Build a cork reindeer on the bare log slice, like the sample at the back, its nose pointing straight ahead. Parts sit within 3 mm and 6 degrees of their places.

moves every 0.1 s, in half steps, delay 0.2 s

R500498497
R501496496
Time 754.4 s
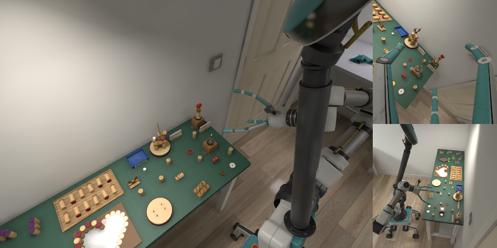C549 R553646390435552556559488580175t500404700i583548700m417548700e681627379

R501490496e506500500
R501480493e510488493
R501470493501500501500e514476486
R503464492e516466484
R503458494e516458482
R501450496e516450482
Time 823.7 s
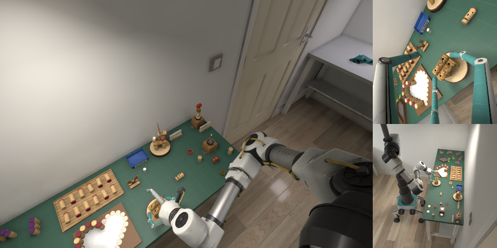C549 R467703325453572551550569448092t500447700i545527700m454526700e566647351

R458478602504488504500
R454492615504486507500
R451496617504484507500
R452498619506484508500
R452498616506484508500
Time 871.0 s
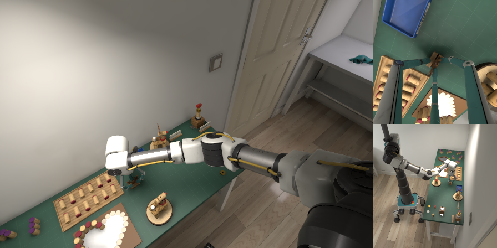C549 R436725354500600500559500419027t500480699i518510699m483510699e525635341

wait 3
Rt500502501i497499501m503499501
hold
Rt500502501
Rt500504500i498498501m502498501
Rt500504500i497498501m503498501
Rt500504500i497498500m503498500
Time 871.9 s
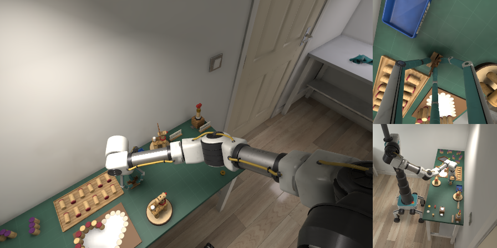C549 R436725354500600500559500419022t500483701i515509700m485509700e525635341

Rt500505499i495497499m504497499
Rt500505499i495497499m505497499
Rt500505499
Rt500504500i496497500m504498500
Rt500504499i496498499m504498499
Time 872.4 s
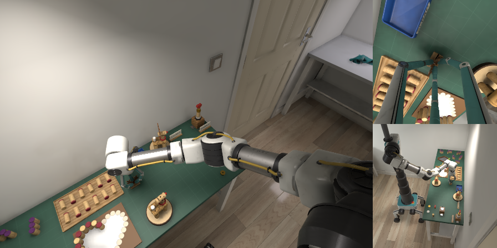C549 R436725354500600500559500419007t500490700i509505700m491505700e525635341

Rt500504500i495497499m505497499
Rt500505499i494495498m505495498
Rt500505499i495494498m504494498
R503488497t500507498i497494498m503494498
R501468499i498494498m503493498
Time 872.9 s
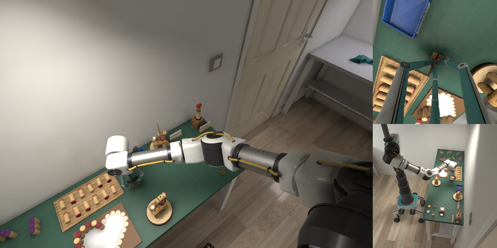C549 R436725354500600500559500419002t500491701i505504700m494504700e525635341

R503444497499508499500i499494498
R504424493497522497500
R510418490496534496500
R516422484494540497500
R521432482493540496500
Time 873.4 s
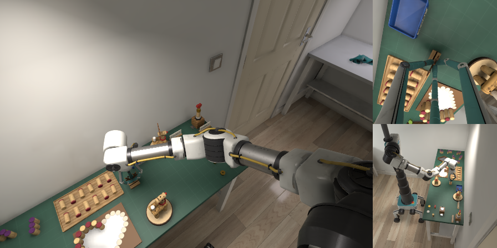C549 R437714354501600499551498414002t500490701i506503700m494503700e527632344

R524440479493542496500
R525448477493542496500e521496518
R527452476492542497500e525502517
R530456476492542497500e530506516
R531460474492542500500
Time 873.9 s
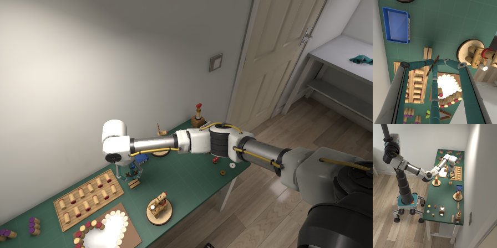C549 R442701350501600493521493403002t500490701i506503700m494503700e533632348

R531464474493542499500
R532468473493542499500
R534470472492542500500
R535472470492542500500
R537474469492542500500e545518508
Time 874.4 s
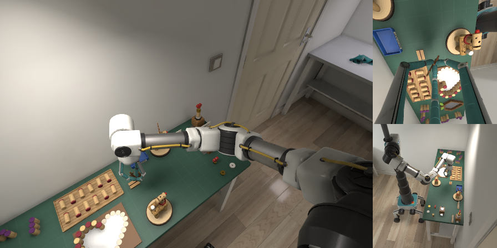C549 R449693343498599487487486402002t500490701i506503699m494503700e540636350

R537474469493542501500e548506517
R538476467493542501500e551504520
R541478465492542503500e554510514
R544482462492542503500
R547484462492542503500
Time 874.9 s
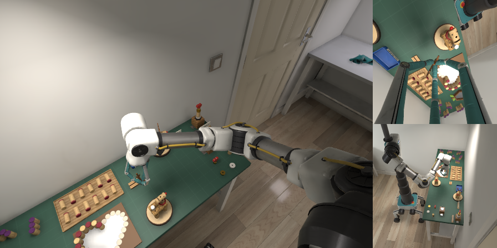C549 R456689337492598483460481410002t500490701i506503700m494503700e551639353

R551486457492542503500
R554488455493542504500
R556490452494540503500
R554494452496534504500
R544500462497524503500
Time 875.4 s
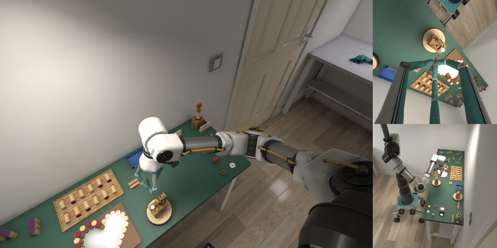C549 R466686329483597482435475428002t500490701i506503699m494503700e565645352

R525510475499514501500
R511512489
R503510494499502499500
hold
hold
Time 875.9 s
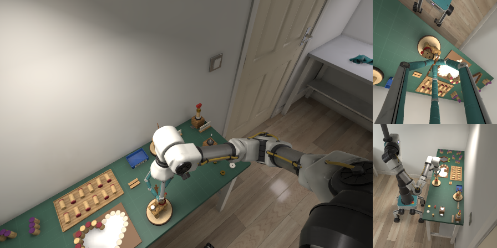C549 R472688324480596483427473436002t500490701i506503699m494503700e571649350

hold
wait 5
R499500496503500497500
R497504494507500496500
R494508494510500493500e480488509
R496510496508500494500e489482514
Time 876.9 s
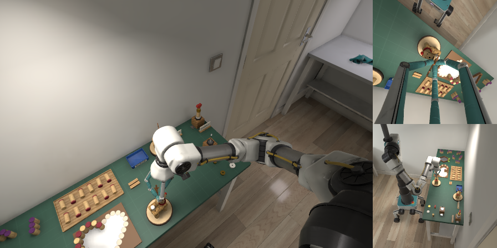C549 R472688324481597483427474436002t500490701i506503699m494503700e570649350

R500510500e499480518
R504506501e509486514
R507506501
hold
R503502500
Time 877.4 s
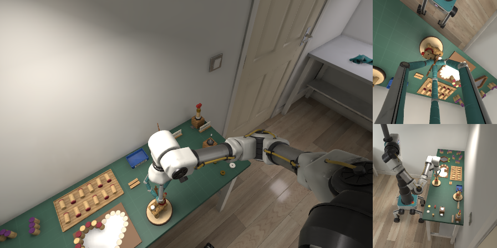C549 R472691324484598487426479435002t500490701i506503699m494503700e569646352

R501500499
R500500497501500499500
R497500494506500494500e484492504
R493500490511500489500e465482510
R490498487516500482500e443468514
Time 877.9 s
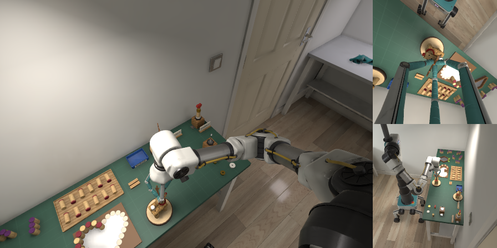C549 R472691325484598487426480435002t500490701i506503699m494503700e569646352

R489500486520500477500e428458516
R486500486523500475500e419450516
R486502486523500475500e418450511
R489506489521500476500e426456506
R493508490517500480500e441466500
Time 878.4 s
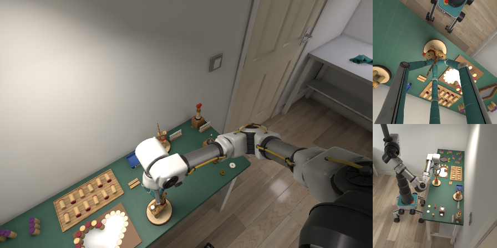C549 R471692323499600500425499434002t500490701i506503699m494503700e554638355

R496508493513500487500e462478499
hold
hold
hold
Rt500498500i502501500m499500500
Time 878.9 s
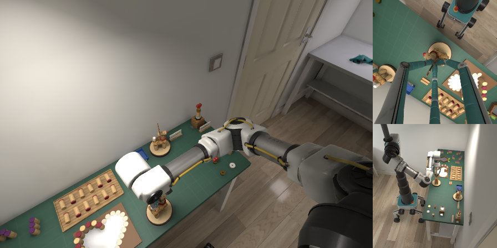C549 R470693323510599510426514435002t500490701i506503699m494503700e545633355

Rt500498499m497502499
Rt500498499i503501499
Rt500498499i503501499
Rt500497500i504502500m495502501
Rt500496500i504503501m496502501
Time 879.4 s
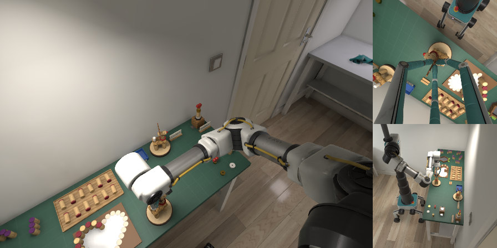C549 R470693323510599510426514435007t500488700i508504699m492505699e545633355

Rt500497500
Rm498501500
Ri501501500m499501500
Rt500501500m499501500
hold
hold
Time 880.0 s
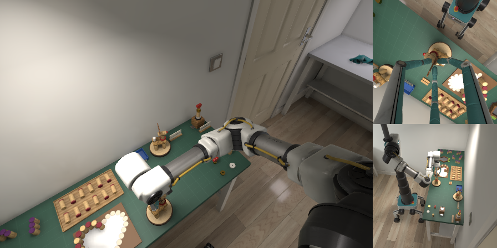C549 R470693323510599510426514435017t500485700i513508699m487507700e545633355

R499492496t500495500i505503500m495503500e497490506
R497484494t500492500i507504500m493504500e493478510
R496472493e487460518
R496460493e484446524
R497444494e483426531
R499432496e482408535
R503426489506500503500e479394535
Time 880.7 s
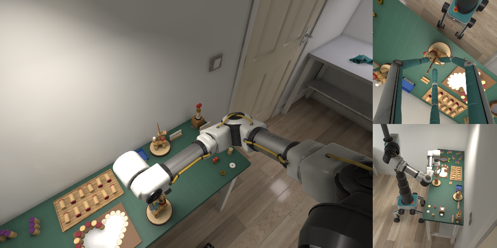C549 R470687322510599510426514435033t500477700i520511700m480511700e542624359

R507432479514500506500e477398528
R514452463524500510500e467412513
R520474452530500513500e459428499
R521492448535500515500e449444486
R521498450537500517500e441452475
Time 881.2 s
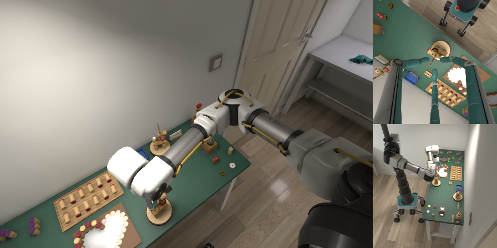C549 R471676319506598520425517436033t500477700i520511700m480511700e536604363

R520500452537500517500e432452466
R520500452537500517500e424452455
R520502452538500515500e415454444
R520502452538500515500e409456429
R521504453538500515500e407462415
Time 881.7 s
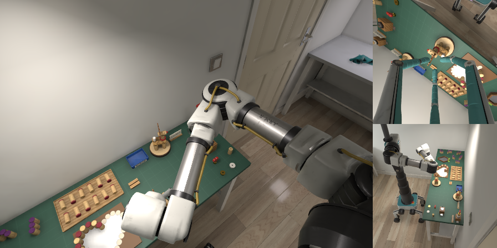C549 R474675311494589546422525442033t500477700i520511700m480511700e520594355

R521504450537500517500e408466405
R523504449535500515500e411472394
R523502449531500514500e421478393
R515500465521500510500e448484422
R508500480
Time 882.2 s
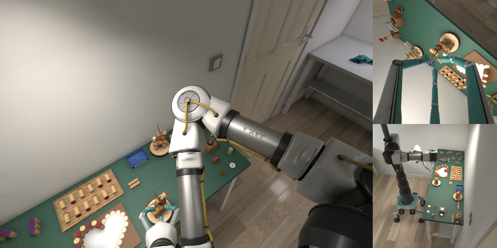C549 R479675301483570570419531450033t500477700i520511700m480511700e499587333

hold
R501498499
hold
hold
hold
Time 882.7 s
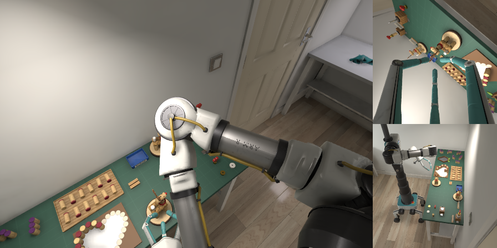C549 R479675300482566573418531451033t500477700i520511700m480511700e496586328

hold
hold
hold
hold
hold
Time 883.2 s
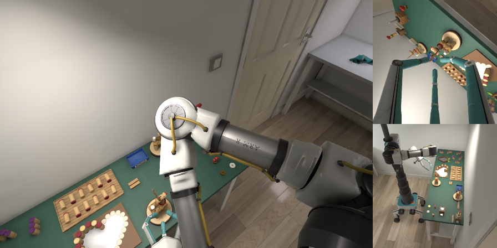C549 R479675299482566573418531451033t500477700i520511700m480511700e496586329

hold
hold
hold
hold
hold
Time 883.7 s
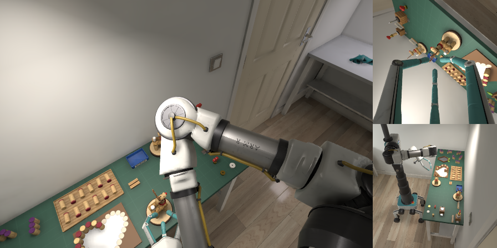C549 R479675299482566573418531451033t500477700i520511700m480511700e496586329

done
